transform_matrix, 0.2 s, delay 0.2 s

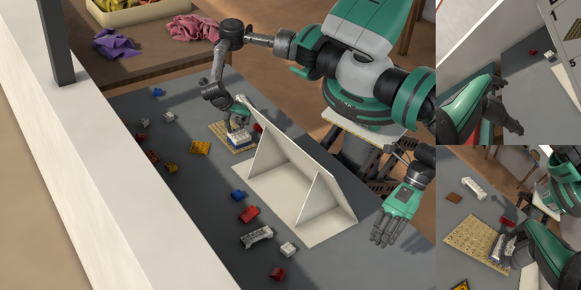R 368 -295 67, 1 0 -100, -97 24 -1, 22, tips 14 21 125, 15 72 126, 6 44 74, -10 41 65, -22 39 59. L 473 364 148, 0 1 -100, -100 0 0, 96, tips 15 12 123, 21 -106 124, 4 -106 125, -13 -107 122, -28 -104 102. Base. Camera 1455 724 1189, -54 -56 -63, -72 70 0
right matrix: -0.241 -0.970 0.013 0.368 -0.970 0.241 0.002 -0.295 -0.005 -0.012 -1.000 0.067; gripper: 0.022; thumb: 0.014 0.021 0.125; index: 0.015 0.072 0.126; middle: 0.006 0.044 0.074; ring: -0.010 0.041 0.065; little: -0.022 0.039 0.059
left matrix: 0.001 -1.000 0.002 0.473 -1.000 -0.001 0.006 0.364 -0.006 -0.002 -1.000 0.148; gripper: 0.096; thumb: 0.015 0.012 0.123; index: 0.021 -0.106 0.124; middle: 0.004 -0.106 0.125; ring: -0.013 -0.107 0.122; little: -0.028 -0.104 0.102
base: 0.000 0.000 0.000

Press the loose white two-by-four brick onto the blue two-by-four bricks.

right matrix: -0.241 -0.970 0.012 0.368 -0.971 0.241 0.002 -0.294 -0.005 -0.012 -1.000 0.074; gripper: 0.019; thumb: 0.015 0.023 0.125; index: 0.015 0.071 0.126; middle: 0.006 0.043 0.074; ring: -0.010 0.040 0.066; little: -0.021 0.040 0.060
